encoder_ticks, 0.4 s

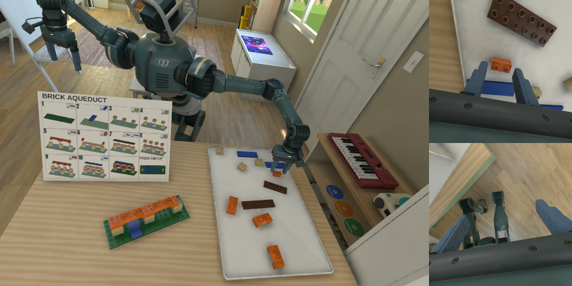R joints 149 47 -116 108 -49 98 -126, 359 -211 1074, 0 0 -100, 0 -100 0, 110. L joints 89 120 -89 90 -89 90 -8, 160 673 837, 0 -1 -100, 38 -93 1, 42. Torso joints 267. Base. Camera 923 599 1526, -72 -22 -66, -42 89 17
3739,2581,723,3274,1495,3158,619,110,3058,3417,1034,3075,1035,3072,1959,42,267,0,0,2048

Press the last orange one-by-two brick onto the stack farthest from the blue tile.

3739,2580,723,3274,1495,3158,619,110,3056,3417,1005,3077,1033,3039,1955,4,267,0,0,2048
